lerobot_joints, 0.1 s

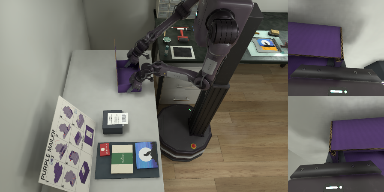R joints 16 28 -53 82 -6 -46 53, 517 -123 29, 53 6 -84, -18 98 -4, 11. L joints -4 1 -30 81 32 -48 10, 478 99 21, 50 9 -86, -17 99 0, 9. Torso joints 921. Base. Camera 393 1023 1157, -1 -61 -79, -100 -5 5
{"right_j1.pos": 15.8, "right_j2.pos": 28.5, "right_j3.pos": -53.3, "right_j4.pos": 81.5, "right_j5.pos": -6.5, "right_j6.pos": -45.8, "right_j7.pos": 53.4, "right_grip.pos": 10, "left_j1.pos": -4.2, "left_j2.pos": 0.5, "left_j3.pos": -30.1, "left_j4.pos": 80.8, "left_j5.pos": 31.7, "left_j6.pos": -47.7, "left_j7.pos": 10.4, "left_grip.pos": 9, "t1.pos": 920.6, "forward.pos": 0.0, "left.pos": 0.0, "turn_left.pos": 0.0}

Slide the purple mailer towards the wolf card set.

{"right_j1.pos": 15.6, "right_j2.pos": 27.3, "right_j3.pos": -52.9, "right_j4.pos": 78.0, "right_j5.pos": -7.0, "right_j6.pos": -42.9, "right_j7.pos": 53.9, "right_grip.pos": 7, "left_j1.pos": -4.4, "left_j2.pos": 0.7, "left_j3.pos": -30.5, "left_j4.pos": 80.0, "left_j5.pos": 32.0, "left_j6.pos": -45.5, "left_j7.pos": 10.9, "left_grip.pos": 7, "t1.pos": 919.4, "forward.pos": 0.0, "left.pos": 0.0, "turn_left.pos": 0.0}
